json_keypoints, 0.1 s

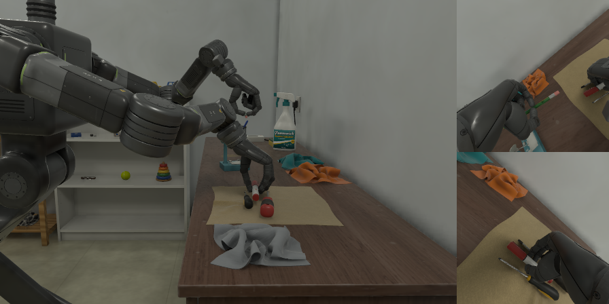R 550 -3 831, 0 0 -100, 100 4 0, 12, tips 15 32 125, 21 60 125, 4 58 125, -12 55 122, -28 55 109. L 538 192 1003, 0 0 -100, -100 6 0, 0, tips 18 -37 106, 20 -54 108, 6 -45 62, -10 -43 56, -22 -42 51. Base. Camera 429 -964 1108, 5 98 -18, 100 -4 1
{"right": {"points": [550.6, -3.3, 950.5, 534.5, -4.0, 830.6, 566.0, -2.7, 830.5], "thumb": [15.4, 32.0, 124.6], "index": [21.1, 59.5, 125.2], "middle": [4.3, 57.6, 125.2], "ring": [-12.1, 55.2, 121.7], "little": [-27.9, 55.4, 109.4]}, "left": {"points": [537.5, 191.3, 1122.6, 527.7, 192.2, 1002.6, 547.6, 191.1, 1002.6], "thumb": [18.2, -36.7, 106.1], "index": [19.7, -54.0, 107.6], "middle": [6.4, -44.9, 62.3], "ring": [-10.5, -43.0, 55.9], "little": [-22.2, -41.9, 50.6]}, "base": [0.0, 0.0, 0.000]}

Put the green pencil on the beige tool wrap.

{"right": {"points": [549.8, -3.4, 945.2, 539.7, -4.0, 825.2, 559.7, -3.1, 825.2], "thumb": [15.0, 49.8, 118.7], "index": [20.7, 51.2, 122.3], "middle": [4.1, 52.3, 122.5], "ring": [-11.5, 52.1, 120.5], "little": [-27.4, 56.1, 109.4]}, "left": {"points": [537.9, 191.6, 1123.0, 527.8, 192.2, 1003.0, 548.1, 191.3, 1003.0], "thumb": [18.5, -40.0, 104.1], "index": [20.3, -49.3, 104.7], "middle": [6.4, -44.9, 62.2], "ring": [-10.2, -42.8, 55.8], "little": [-21.7, -41.5, 50.9]}}
